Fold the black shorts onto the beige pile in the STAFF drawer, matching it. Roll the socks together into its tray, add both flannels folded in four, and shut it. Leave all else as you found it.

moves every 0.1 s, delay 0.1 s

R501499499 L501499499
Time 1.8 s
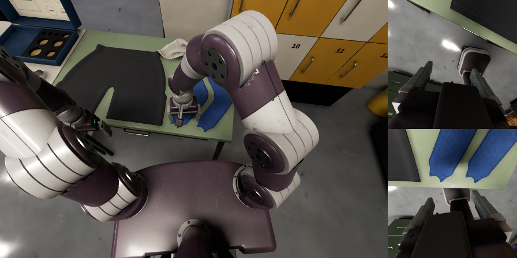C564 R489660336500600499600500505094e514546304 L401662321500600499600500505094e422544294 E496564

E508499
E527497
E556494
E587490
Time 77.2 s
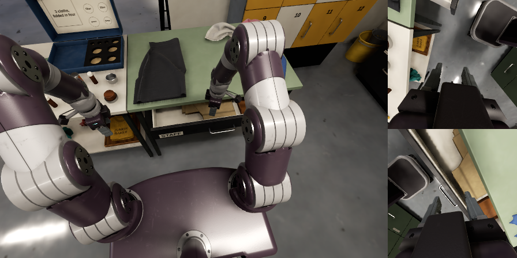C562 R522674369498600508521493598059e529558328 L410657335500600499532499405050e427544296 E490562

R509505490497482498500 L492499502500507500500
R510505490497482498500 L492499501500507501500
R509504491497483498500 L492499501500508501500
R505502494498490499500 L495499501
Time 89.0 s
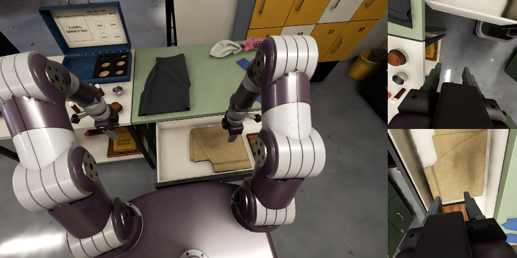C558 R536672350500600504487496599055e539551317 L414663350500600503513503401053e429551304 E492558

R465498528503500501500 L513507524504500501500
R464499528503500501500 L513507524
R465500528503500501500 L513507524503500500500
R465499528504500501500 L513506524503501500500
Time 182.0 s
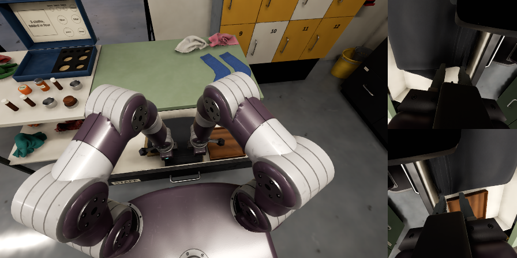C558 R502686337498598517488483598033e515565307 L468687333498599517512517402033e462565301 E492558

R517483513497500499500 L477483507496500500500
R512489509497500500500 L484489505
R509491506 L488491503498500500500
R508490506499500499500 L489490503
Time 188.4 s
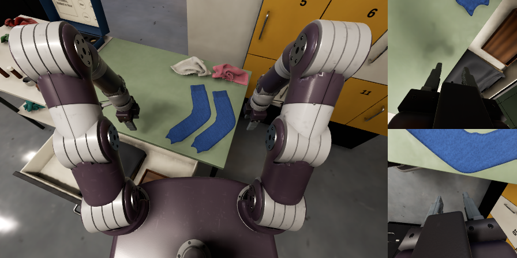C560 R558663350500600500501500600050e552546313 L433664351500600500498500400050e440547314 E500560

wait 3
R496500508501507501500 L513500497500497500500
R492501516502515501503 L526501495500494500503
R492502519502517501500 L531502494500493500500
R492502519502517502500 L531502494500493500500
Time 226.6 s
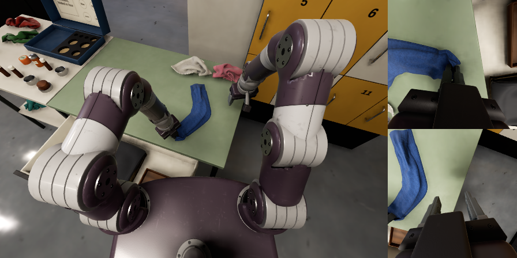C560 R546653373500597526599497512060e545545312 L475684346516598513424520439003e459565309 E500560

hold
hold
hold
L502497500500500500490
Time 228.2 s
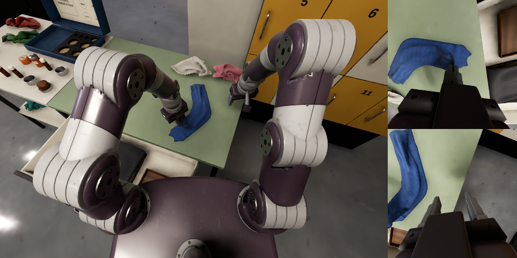C560 R546654372500597526599497512060e545545312 L481663351506600505422508438003e463553305 E500560

L504479504496500505500
L503487503
L501496500499500501500
hold
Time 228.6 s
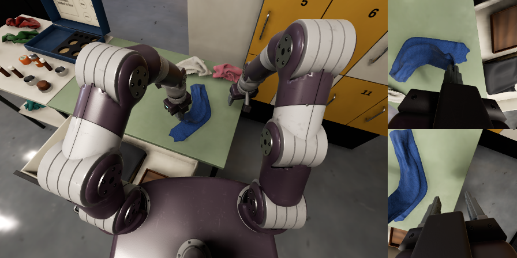C560 R546654372500597526599497512060e545545312 L483656353500600500422500438003e465551305 E500560

hold
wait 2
L498509497501500499500
L495518495502500497500
L494520494503500497500
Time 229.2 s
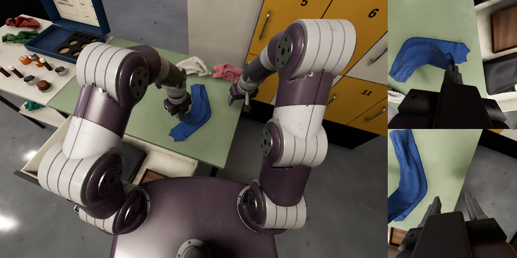C560 R546654372500597526599497512060e545545312 L483658353500600500422501438003e465551305 E500560

L494520494503500497500
L495520494503500497500
L495520494503500497500
L495520494503500497500e498507508
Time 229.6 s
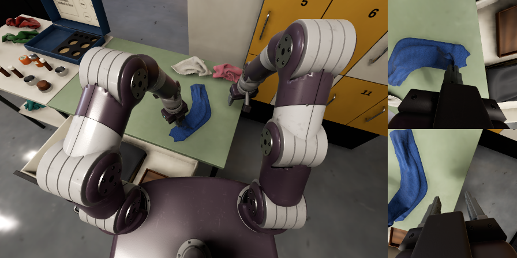C560 R546654372500597526599497512060e545545312 L480667351505600504422507438003e464554307 E500560

L494519494503500497500
L495516496
L497512497
L498510497
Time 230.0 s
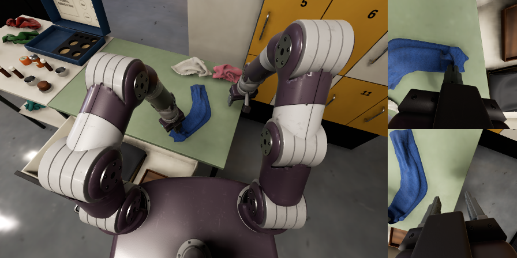C560 R546655372500597526599497512060e545546312 L478677349509599508423512438003e463559310 E500560

L498510497
L498511497
L497510498500500500527
L497505498
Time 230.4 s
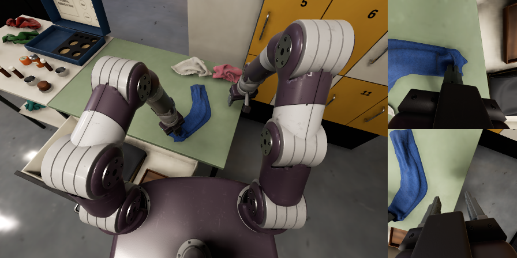C560 R546655372500597526599497512060e545546312 L477682348509599508422512438003e463562312 E500560

L497497496499500500527
L500484498496500505500
L502476500493499509504
L502483501494492507500
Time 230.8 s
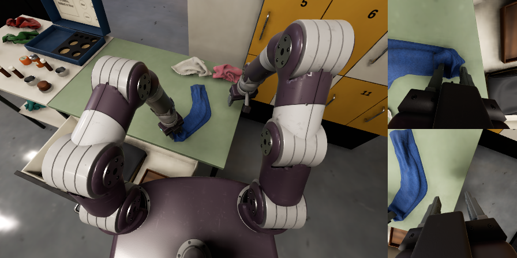C560 R546655372500597526599497512060e545546312 L477680347507600505422508438041e464561312 E500560

L501493501497485503505
L500499500499482500500
L500500499500481500505
L500500499500481500500
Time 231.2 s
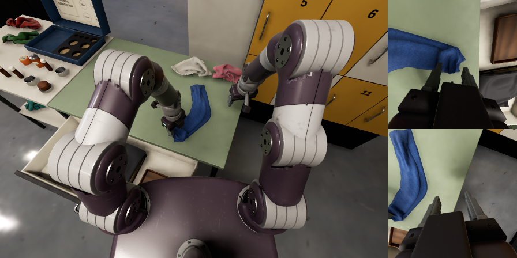C560 R546655372500597526599497512060e545546312 L477676348500600500435500424050e465559312 E500560

L501500500500482500505
L501499500500482500500
L500499500500482500505
L500500500500482500500
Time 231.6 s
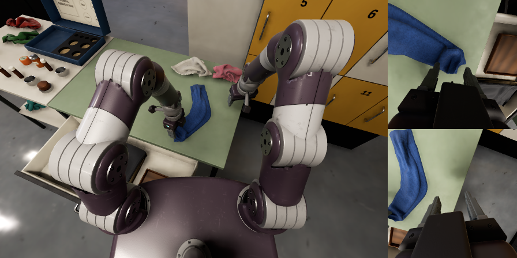C560 R546655372500597526599497512060e545546312 L477676348500600500460500409060e466559313 E500560

L500500499500482500505
L501500499500482499500
L501500500501482499505
L500499500500482500500
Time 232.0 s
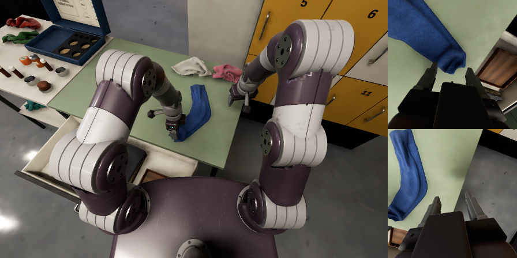C560 R546655372500597526599497512060e545546312 L478677348500600500487500401070e466559313 E500560

L500499500500482500505
L500500500500482500500
L500500499500482500505
L501499500500482500500
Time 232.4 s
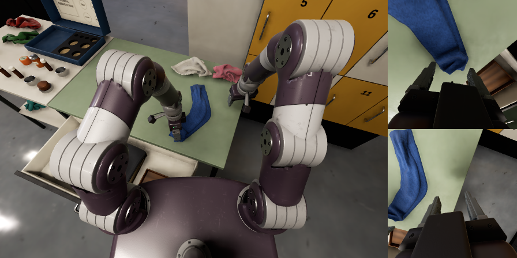C560 R546655372500597526599497512060e545546312 L478677348500600500515500401080e466560313 E500560

L501500500500482500505
L500500500500481500500
L500500499500481500504
L500499499500482499500
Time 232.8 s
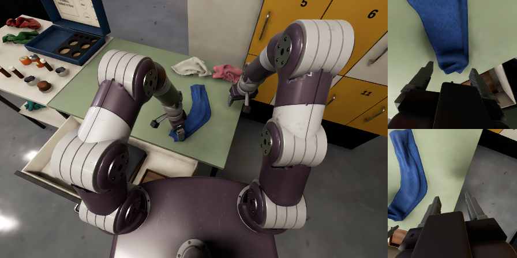C560 R546655372500597526599497512060e545546312 L478677349500600500543500410090e466560313 E500560

L500499500500484499500
L500500500500490500500
hold
hold
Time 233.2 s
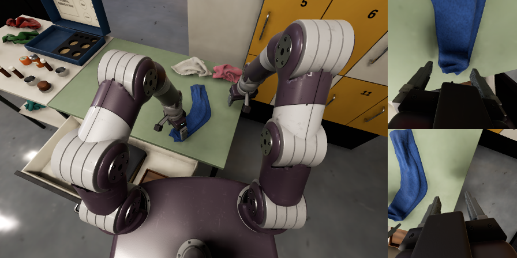C560 R546655372500597526599497512060e545546312 L478677349500600500562500422094e466560314 E500560

hold
L503505500
L506512502
L506515503
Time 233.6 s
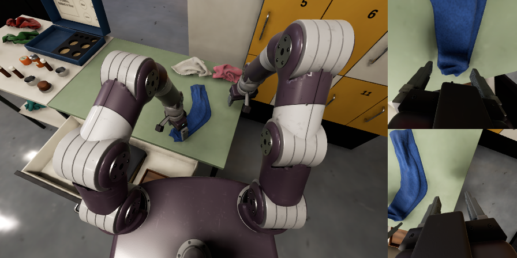C560 R546655372500597526599497512060e545546312 L479679349500600500563500422094e467561314 E500560

L506514503
L504510501
L501506499
L500504498
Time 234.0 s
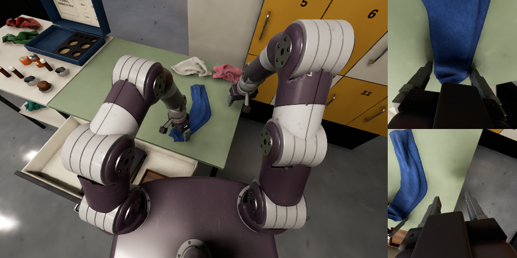C560 R546655372500597526599497512060e545546312 L481685350500600500562500422094e469566317 E500560

L500504499
hold
L499502500
hold
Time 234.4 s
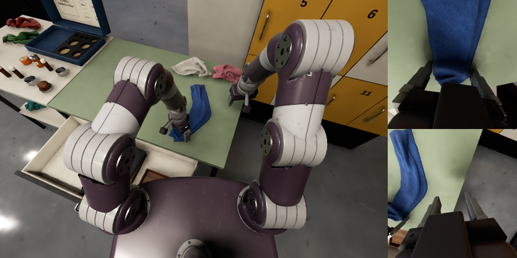C560 R546655372500597526599497512060e545546313 L482686350500600500562500422093e470567318 E500560

hold
hold
L499502500501500500460
L499502500501500500460
L499502500501500500490
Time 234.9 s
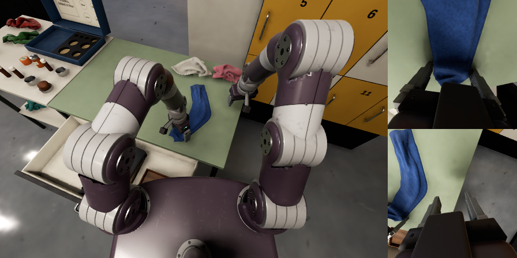C560 R546655372500597526599497512060e545546313 L481686350500600500562500422077e470567318 E500560

L498502501501500500496
L499502499
hold
L499502500501500500490
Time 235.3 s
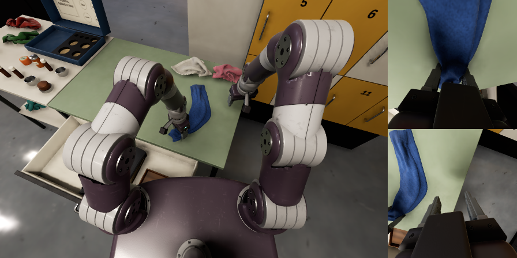C560 R546655372500597526599497512060e545546313 L481686350500600500563500422050e469567318 E500560

L499501500500500500490
L499501499500500500490
L499501499501500500490
L499501499501500500490
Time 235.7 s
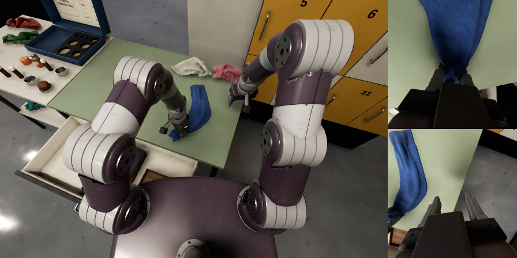C560 R546655372500597526599497512060e545546312 L481686350500600499563500422040e469567318 E500560

L499501499500500500490
hold
hold
hold
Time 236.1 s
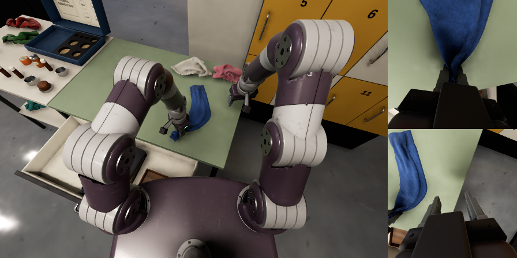C560 R546655372500597526599497512060e545546312 L481686350500600500563500422020e470567318 E500560

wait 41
L500501499501500500490
L500501499501500500490
L499501499500500500491
L499501500500500500494
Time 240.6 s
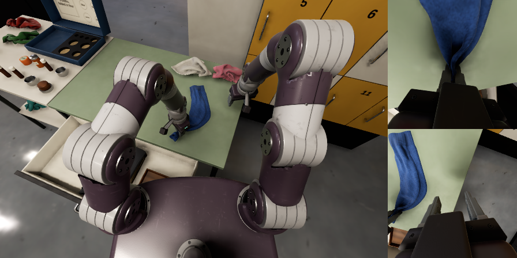C560 R546655372500597526599497512060e545546313 L481686350500600500563500422010e470567318 E500560

L499501500500500500495
hold
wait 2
L500495501
L501489502
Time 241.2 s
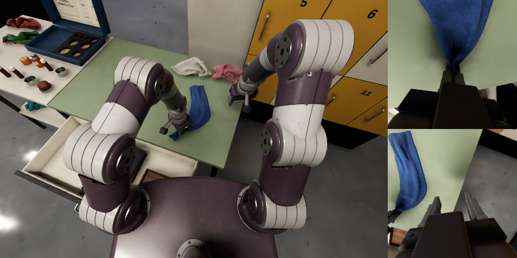C560 R546655372500597526599497512060e545546313 L481686350500600500563500422009e470567318 E500560

L502486501
L503485501
L503485501
L502485502
